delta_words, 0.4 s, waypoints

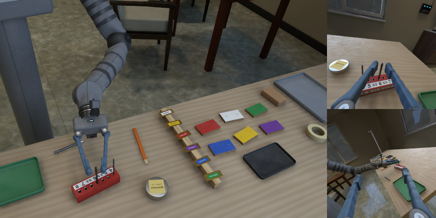R -548 507 498, 98 7 21, 18 28 -94, 124. L -119 658 464, 26 29 -92, -96 0 -27, 22. Camera 1501, 7 66 74, 99 -11 0

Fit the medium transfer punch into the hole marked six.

L left 10 up 39 away 38 tipaway 0 open 22
